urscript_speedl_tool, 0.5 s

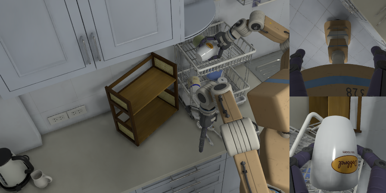R 206 1049 1314, -72 67 19, -51 -69 51, 68, tips 0 -46 146, 0 38 146. L 137 1030 763, 0 100 0, 41 0 91, 126, tips 0 75 146, 0 -74 147. Camera 1445, -8 72 69, 99 11 0

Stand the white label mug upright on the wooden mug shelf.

speedl(in_tool([0.150, 0.036, 0.057, -0.56, 0.19, -0.90]), a=5) # right
rq_move(149) # right
set_thumb([0.000, 0.000, 0.000]) # right
set_index([0.000, 0.000, 0.000]) # right
speedl(in_tool([0.000, 0.000, 0.000, 0.00, 0.00, 0.00]), a=5) # left
rq_move(0) # left
set_thumb([0.000, 0.000, 0.000]) # left
set_index([0.000, 0.000, 0.000]) # left
